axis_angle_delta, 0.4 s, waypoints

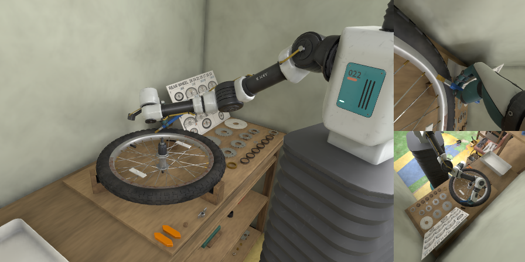R 209 -734 929, -57 8 -82, -15 -99 0, 8, tips 15 33 124, 24 56 126, 7 57 125, -10 43 56, -22 42 51. Base. Camera 706 317 1477, -48 -75 -45, -85 52 4

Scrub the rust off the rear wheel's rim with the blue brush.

position: 0.3 0.1 0.4; rotation: 0.02 -0.16 0.99 0.5; gripper: 0.0; thumb: 0.4 2.4 -0.9; index: -0.3 -1.3 -0.5; middle: -0.1 -1.1 -0.6; ring: 0.0 0.0 0.0; little: 0.1 -0.1 0.1
base: 0.0 0.0 0.0
